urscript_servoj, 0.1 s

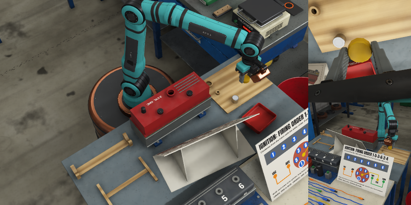R joints -27 3 94 0 83 29, 624 282 130, -1 -1 -100, 4 100 -1, 40. Camera 1324 -681 1553, -49 31 -81, 61 79 -7
servoj([-0.4665, 0.0579, 1.6403, -0.0060, 1.4488, 0.5077])
rq_move(161)

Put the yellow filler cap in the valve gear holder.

servoj([-0.4870, 0.0894, 1.6901, -0.0019, 1.3630, 0.5281])
rq_move(185)
